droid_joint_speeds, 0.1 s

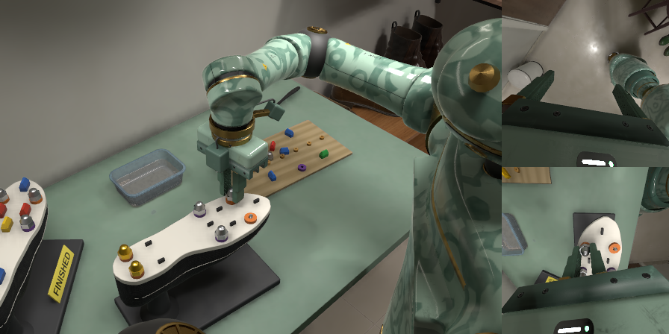R joints 96 37 -73 116 -135 131 147, 439 -140 188, 0 0 -100, -90 44 0, 18. L joints 126 13 70 109 23 116 14, 202 580 300, 0 0 -100, 0 -100 0, 110. Torso joints 259. Base. Camera 273 466 787, 16 -74 -66, -97 -23 2

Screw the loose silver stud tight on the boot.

[-0.14, -0.01, 0.17, 0.02, -0.20, 0.16, 0.94, 0.73, 0.00, -0.01, 0.00, 0.00, 0.00, 0.00, 0.00, 0.00, 0.000, 0.000, 0.000, 0.00]
